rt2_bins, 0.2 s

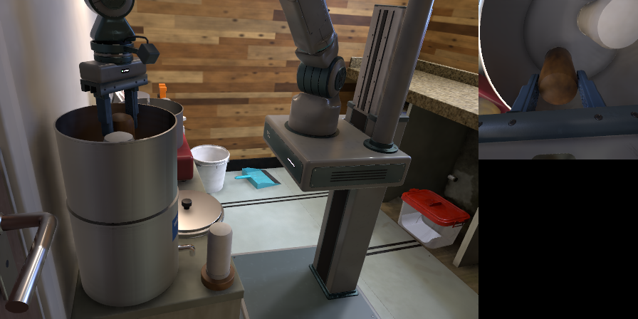R 584 249 1016, 0 0 -100, 67 75 0, 49. Camera 518 876 1252, -24 -87 -44, -97 23 7

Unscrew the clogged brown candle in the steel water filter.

0 128 128 129 128 128 213 164
